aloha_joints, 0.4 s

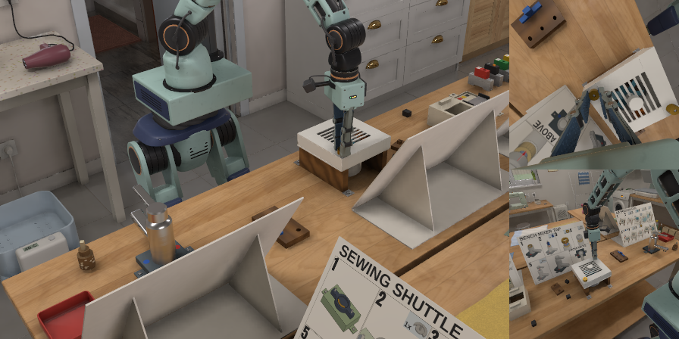R joints -36 32 -24 104 17 47 112, 491 150 128, 0 0 -100, -95 31 0, 21. Torso joints 418. Base. Camera 1465 -778 921, -70 48 -54, 59 81 -5
[-0.633, 0.561, -0.412, 1.816, 0.298, 0.828, 1.954, 0.15, 0.418, 0.000, 0.000, 0.000]

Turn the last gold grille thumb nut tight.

[-0.729, 0.588, -0.540, 1.816, 0.395, 0.847, 2.430, 0.00, 0.418, 0.000, 0.000, 0.000]
